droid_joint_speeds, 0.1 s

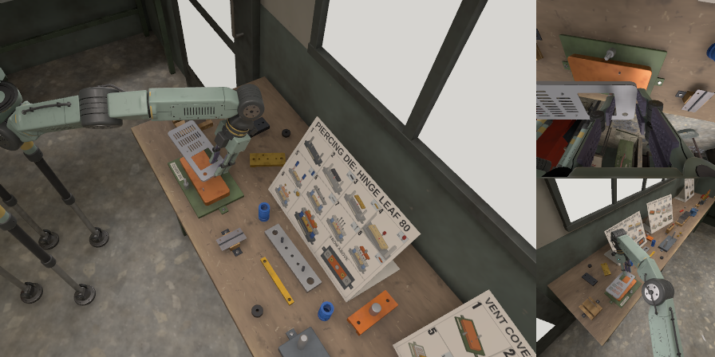R joints 18 119 -139 43 -39 108 -29, 810 -74 953, -39 -11 -92, 58 -80 -15, 33. Torso joints 618. Base. Camera 921 -778 1892, 3 57 -82, 100 -2 3

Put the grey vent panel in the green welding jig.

[0.30, -0.23, 0.48, 0.34, -0.70, -0.27, 0.56, 0.80, -0.006, 0.000, 0.000, 0.00]
